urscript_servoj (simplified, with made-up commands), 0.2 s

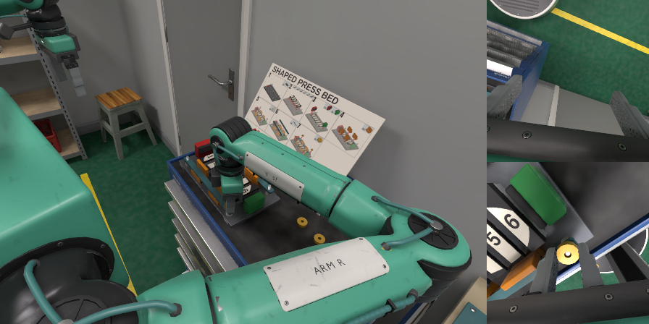R joints 86 29 -90 120 -94 90 130, 443 -58 56, -1 0 -100, -63 -78 0, 25. L joints 27 106 6 137 125 -101 47, 297 380 275, 0 0 -100, 0 100 0, 110. Torso joints 694. Base. Camera 108 -388 593, 58 50 -64, 69 -73 5
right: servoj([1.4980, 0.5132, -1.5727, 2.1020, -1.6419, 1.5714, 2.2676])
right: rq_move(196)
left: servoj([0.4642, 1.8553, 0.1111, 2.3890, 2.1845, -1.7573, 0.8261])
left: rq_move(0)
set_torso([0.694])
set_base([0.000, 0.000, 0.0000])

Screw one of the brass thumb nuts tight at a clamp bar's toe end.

right: servoj([1.4813, 0.5139, -1.5547, 2.1022, -1.6483, 1.5853, 2.7369])
right: rq_move(206)
left: servoj([0.4650, 1.8542, 0.1100, 2.3895, 2.1832, -1.7572, 0.8264])
set_base([0.000, 0.000, -0.0004])
